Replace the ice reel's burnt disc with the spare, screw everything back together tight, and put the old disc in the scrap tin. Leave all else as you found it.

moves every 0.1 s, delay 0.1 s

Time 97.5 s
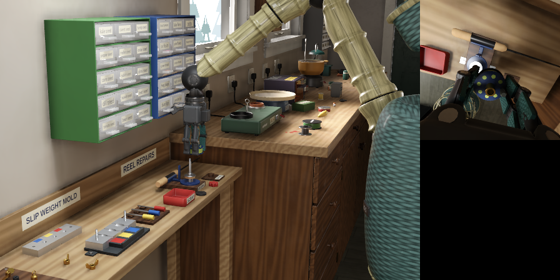C513 R486620714500600500535500594054e583492703

R492501480e493500491
R496505489e494502496
R499504496e497501499
Re499500501
hold
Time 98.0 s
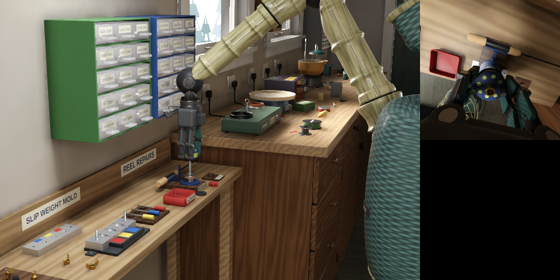C513 R484621708500600500535500594054e581492700

R500500500
hold
hold
hold
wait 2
R500505500
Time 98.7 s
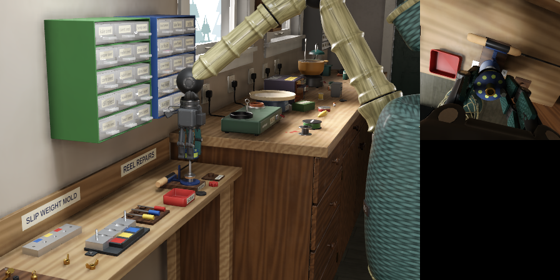C513 R484622708500600500535500594054e580492700

R500510501
R500512501
R500511500
R500511499
R500513500
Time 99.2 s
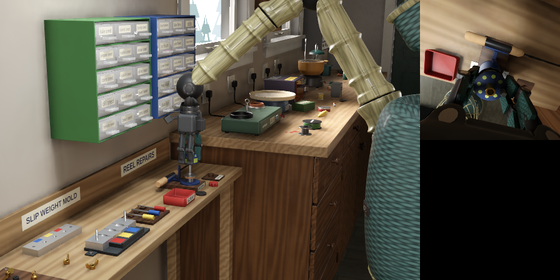C513 R484628709500600500535500594054e577494701

R500514500
R500513500
R500512500
R500510500
R500505500
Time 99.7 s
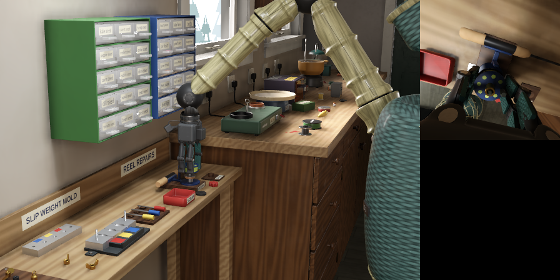C513 R484635709500600500535500594054e573497701

R500501500
hold
hold
R500501500500500500510
hold
hold
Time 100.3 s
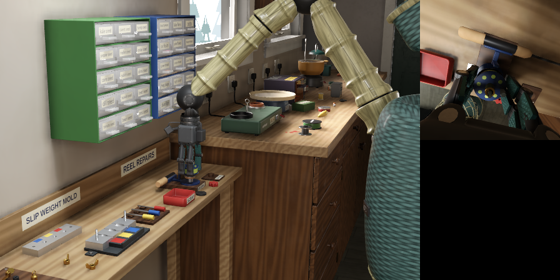C513 R484635709500600500535500594064e573497701

hold
R500494500
R500485500
R500477499
R501473499e515492499
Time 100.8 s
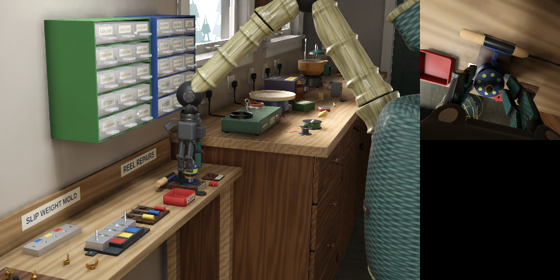C513 R484630709500600500535500594064e576495700

R505475501501498500500e518492502
R514482504500495500500e521492506
R526491507500492500500e526492512
R537501510500488500500
R538511510500487499500
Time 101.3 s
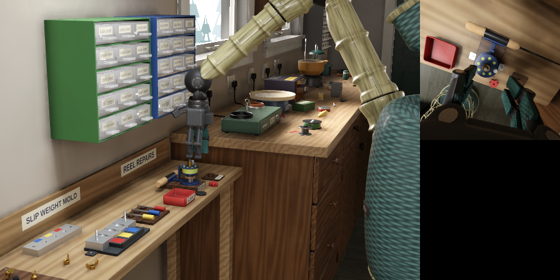C513 R495622712499600500523500597064e590490706

R530520508500488499500
R517526504500491499500
R507529501
R502530500500499500500
R500530500
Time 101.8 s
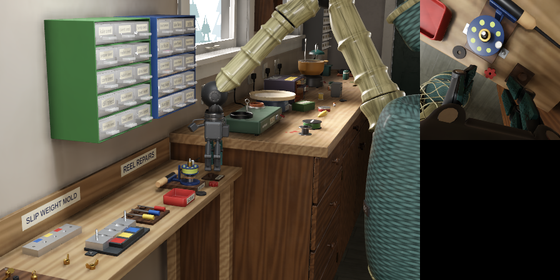C513 R503636714500600500510500600064e589493711

R500524500
R500512500
R500502499
hold
R500500500
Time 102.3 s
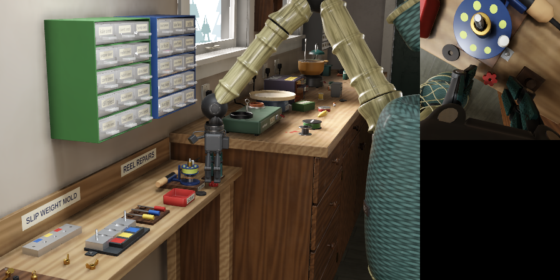C513 R503643714500600500510500600064e584496712

hold
hold
R500505499500499500480
R500510499
R500512500
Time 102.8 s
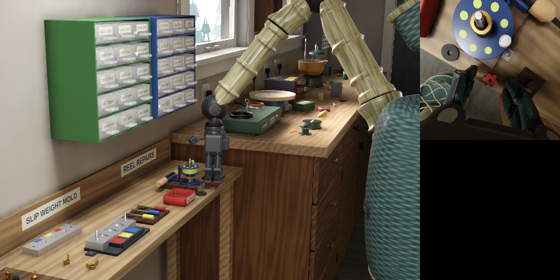C513 R503645714500600500509500600044e582497712

R500509500e494504502
R500505500e497503502
Re499501501
hold
hold
R501499499501500500460
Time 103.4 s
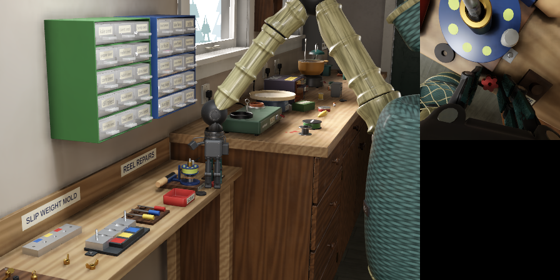C513 R503648714500600500509500600044e581498713

R501499499501500500460
R500499500500500500460
R500500500500500500472
R500499500
R500491499
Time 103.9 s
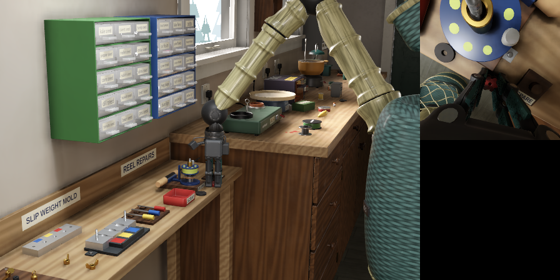C513 R504648714500600500509500600021e581497712

R500483500
R500477500
R500475499
R500474499e518493502
R500474500e518494503
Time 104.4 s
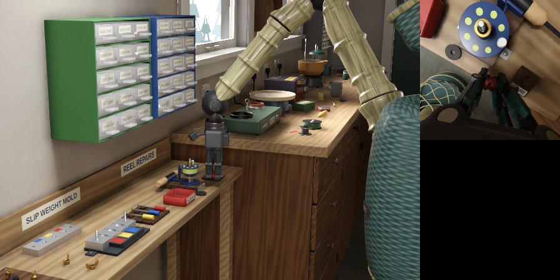C513 R503637714500600500509500600021e589493711

R500475500e516494500
R497475498e512494498
R485474495e503496495
R472475492
R463482489
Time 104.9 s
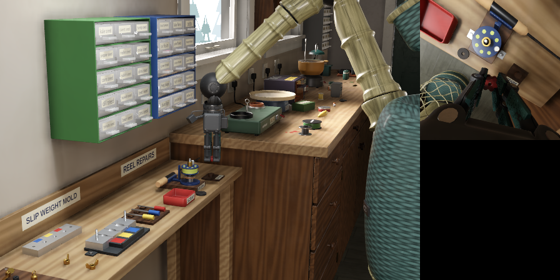C513 R497622712500600500509500600021e592491709

R461490488
R471500491
R484507495
R494506498
hold
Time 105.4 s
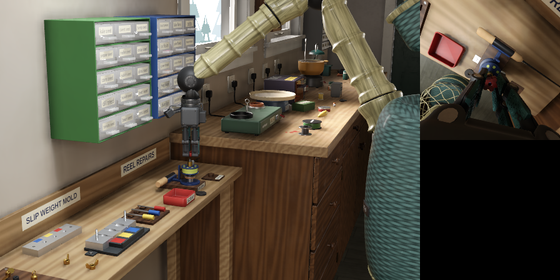C513 R484621709500600500509500600021e582494706

hold
hold
R500503500
R500506500
R500507500
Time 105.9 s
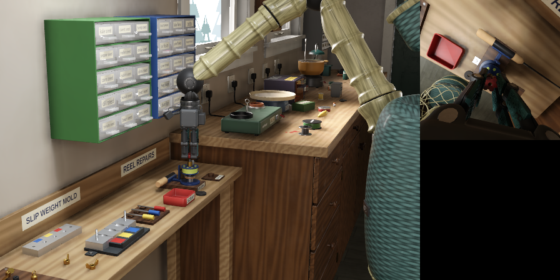C513 R484623709500600500509500600021e581494706

R501506500500504500500
R501504499500522500500
R500502500500541500500
R500501500500550501500e488493459
R500501500500552501500
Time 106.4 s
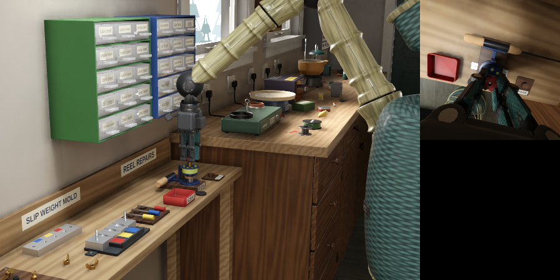C513 R484624708500600500558500582021e577492694

R500501500500552501500
R500501500500551500500
R500501500500552500500
R501502500501552500500e484503455
R501502500501552500500
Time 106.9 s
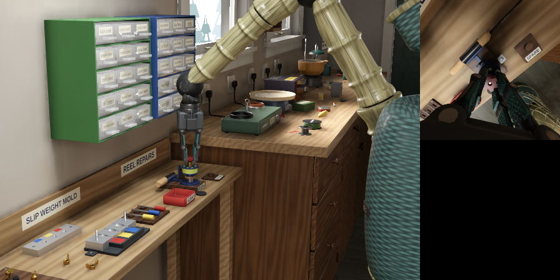C513 R484625709500600500600500496021e569492669

R501502500500552501500
R500502499501551500500
R500502499501552500500
R500502499501552500500
R501502499500549500500
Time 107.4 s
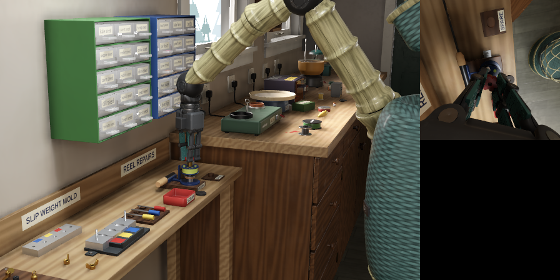C513 R484625709500600500551500414021e560498646

R501502499500530500500
R501502499501510500500
hold
hold
R500502499500500500523
hold
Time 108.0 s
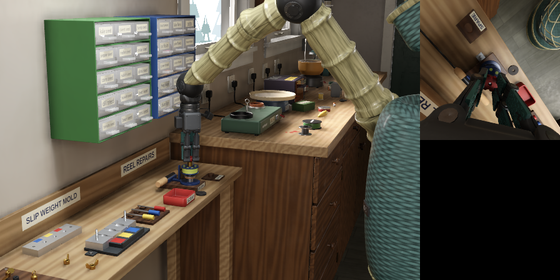C513 R484625709500600500526500404021e557501640

hold
hold
hold
hold
R501500500500487500500
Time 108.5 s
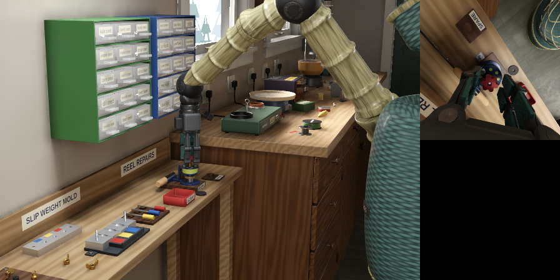C513 R484625709500600500526500404044e557501639

R501500500500465500500
R501499501500451500500
R500499500500446499500e519484544
R499499500501446499500
R500499500500446500500
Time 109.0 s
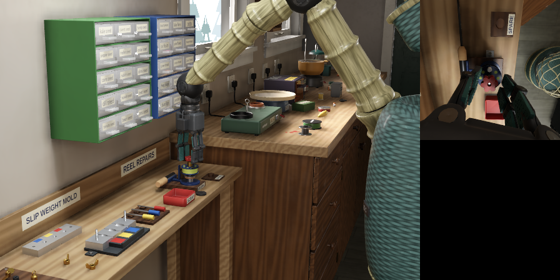C513 R484625709500600500591500459044e566494659

R501499500500446500500
R500499500500447500500
R499499500500447499500
R500500500500446499500e515500550
R501500500500446499500
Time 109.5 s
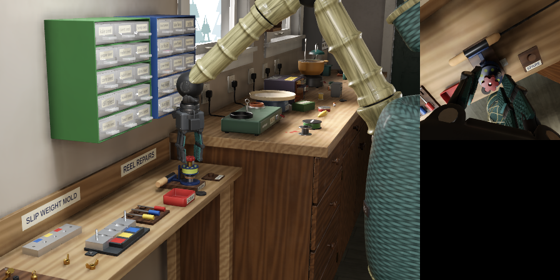C513 R484625708500600500581500558044e574491685

R501499500500446500500
R500500499500446500500
R500500499500446499500
R500500500500447499500e512516549
R500499500500447500500
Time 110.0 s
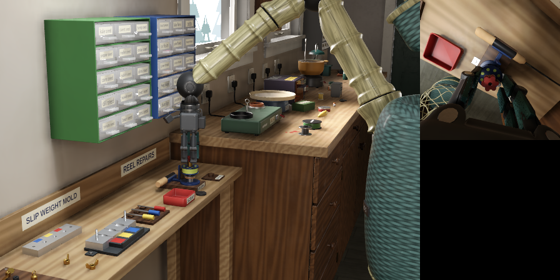C513 R484625708500600500490500599044e582497711

R500499500500446500500
R500499499500446499500
R500500499500446499500e507525543
R500500500500446499500
R500500500500459500500
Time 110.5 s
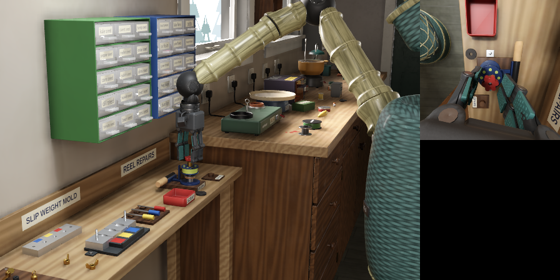C513 R484624709500600500409500541044e586509735

R500500499500481500500
hold
hold
hold
R500500500500500500460
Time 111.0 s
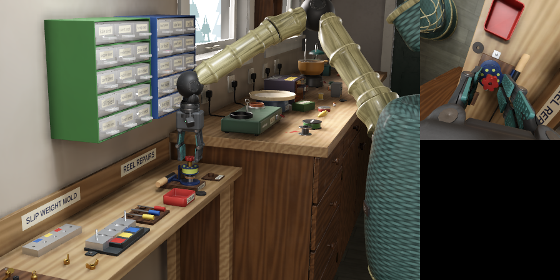C513 R484624709500600500403500525044e587511738

R500499499500500500460
R500499499500500500460
R500500500500500500470
hold
hold
R500500500500513500500
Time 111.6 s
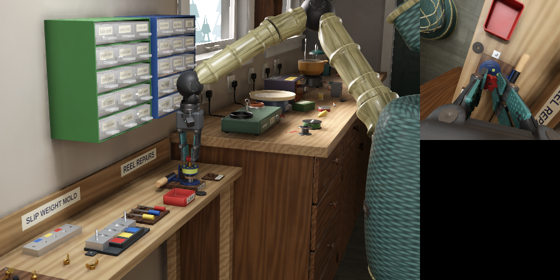C513 R484624708500600500403500525021e587511738

R500500500500535500500e497485479
R500501500500549500500
R500501500500554501500
R500501500500555501500
R500501500500555500500e491479457
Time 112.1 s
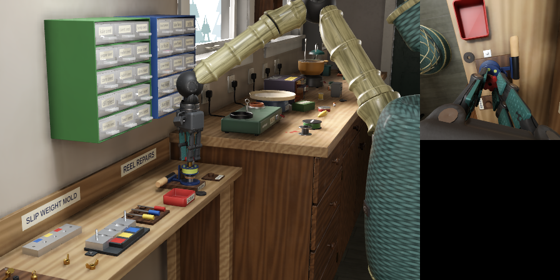C513 R484624708500600499448500585021e584500720

R500501500501554500500
R500501500501555500500
R500501500500554501500e488487453
R501501500501554501500
R501501500501554500500e486492452
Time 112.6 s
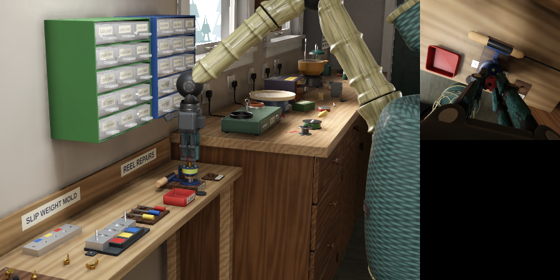C513 R484624708500600499548501588021e577492694

R500501500501554500500
R500501500501554500500
R500501500501554500500
R500501500501554501500
R500502500501554500500
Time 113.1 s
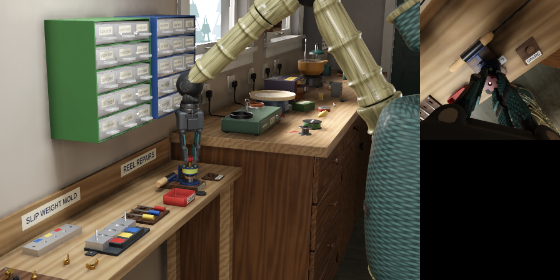C513 R484625709500600499600500503021e569492668

R500502499501554500500e483510454
R500502499501555501500
R501502499500554501500
R501502499501554500500
R500502499501542500500
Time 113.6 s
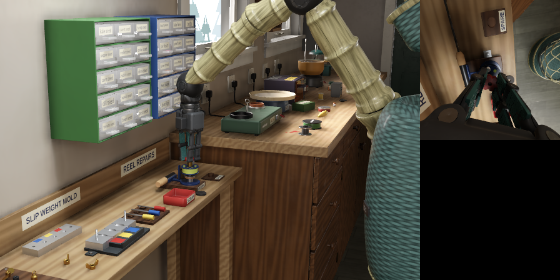C513 R484625709500600499552500415021e560499644

R500502499500520500500
hold
hold
R500502499500499500523
hold
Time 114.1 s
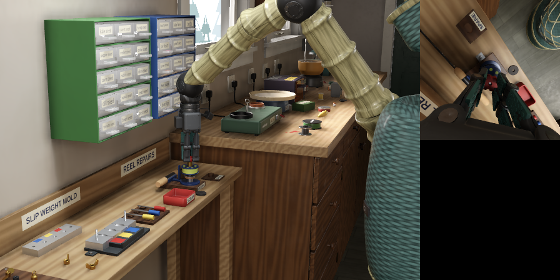C513 R484625709500600500526500403021e558501640

hold
hold
R501500500500496500500
R501500500500477500500
R501500500500456500500
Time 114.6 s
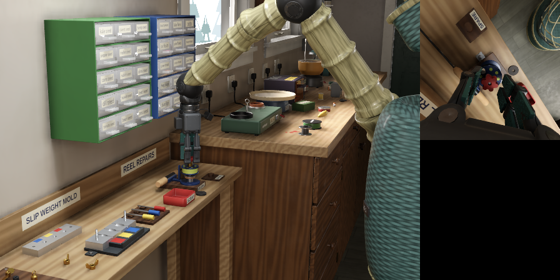C513 R484625708500600500534500406044e559499643

R501499501500447499500
R500499500501446499500
R499499499500447500500
R500499500500447500500e518489549
R501499501500446500500
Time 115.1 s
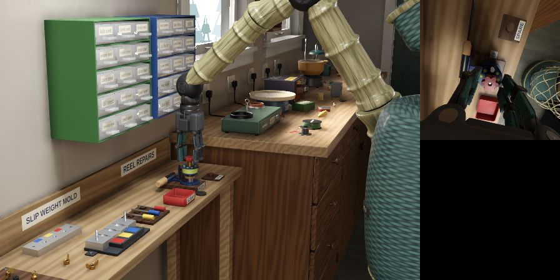C513 R484625709500600500599500489044e568492667

R500500500500446499500
R500499499500446499500
R500499500500446499500
R500499500500446499500
R500500500500446500500e515509551
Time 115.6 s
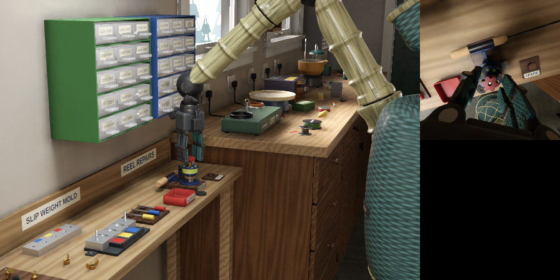C513 R484625709500600500567499574044e577492693

R500500500500447500500
R501500500500447499500
R500500499500446499500
R500500499500446499500
R500499500500446500500e510522547
